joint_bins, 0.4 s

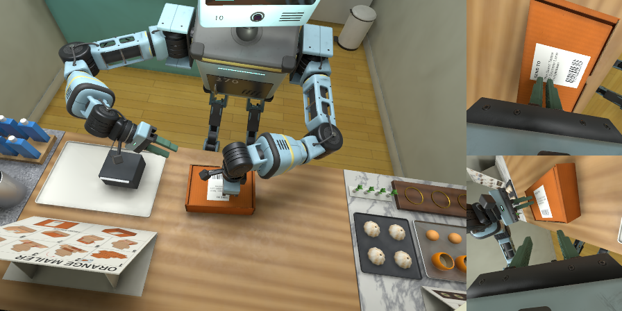R joints 115 65 -80 107 -45 62 -148, 483 -191 196, -1 82 -57, -1 -57 -82, 50. L joints 110 11 -73 80 -100 100 -17, 547 9 110, 1 -7 -100, -99 -10 0, 8. Torso joints 380. Base. Camera 874 2 898, -50 1 -86, -12 99 8

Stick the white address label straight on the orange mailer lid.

127 128 128 127 128 128 127 116 134 188 146 191 164 124 137 160 128 128 128 128
